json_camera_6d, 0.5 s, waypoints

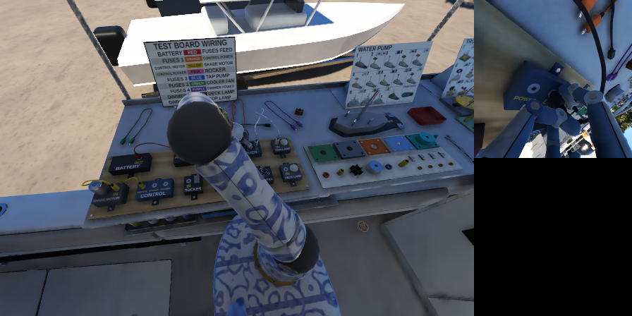R 38 -59 770, 51 36 78, 81 -50 -29, 29, tips 0 29 101, 17 10 147, -17 10 146. Base. Head -8 55. Camera 649, 0 -58 -82
{"arm": {"position": [0.038, -0.059, 0.770], "rotation": [-0.285, -0.786, 0.549, 0.814, -0.501, -0.294], "gripper": 0.029, "thumb": [0.000, 0.029, 0.101], "index": [0.017, 0.010, 0.147], "middle": [-0.017, 0.010, 0.146]}, "base": [0.000, 0.000, 0.000], "head": [-0.141, 0.958]}

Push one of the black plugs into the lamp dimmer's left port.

{"arm": {"position": [0.026, -0.081, 0.740], "rotation": [-0.331, -0.771, 0.544, 0.815, -0.525, -0.248], "gripper": 0.029, "thumb": [0.000, 0.028, 0.102], "index": [0.017, 0.009, 0.147], "middle": [-0.016, 0.010, 0.146]}, "base": [0.000, 0.000, 0.000], "head": [-0.141, 0.955]}
